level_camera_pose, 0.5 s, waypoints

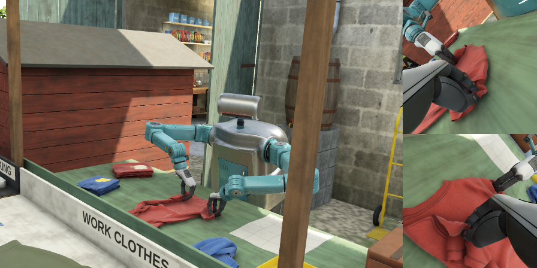R -35 689 1822, -18 97 16, 73 25 -64, 0, tips 16 42 122, 21 56 125, 4 53 124. L 105 704 1673, -9 99 13, 59 16 -79, 0, tips 17 -44 122, 25 -56 125, 5 -53 123. Base. Camera 718, 1 20 98, 100 -6 0
R491672706482597516573525436000t500500500i500500500m500500500 L526676668491599513559516421000t500500500i500500500m500500500 B500500500

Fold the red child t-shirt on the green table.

R492672705486598513574519435018t499488502i501508500m500510501 Lt501482491i495516493m500504498
